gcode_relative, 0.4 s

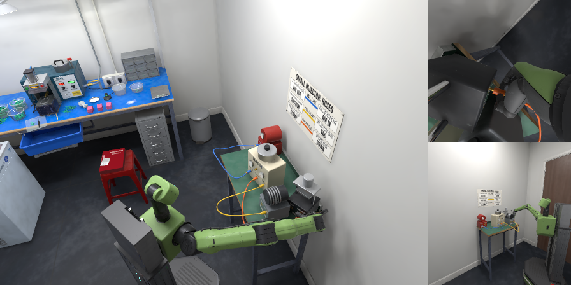R 564 -428 844, 39 86 -33, -7 -33 -94, 1, tips 16 35 106, 18 57 108, 7 45 63, -10 43 56. Base. Camera -308 -736 2131, 54 54 -65, 66 -75 -7

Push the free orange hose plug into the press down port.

G91 G1 X2.7 Y-1.2 Z0.8 A-1.3 B1.6 C0.7 S0.0
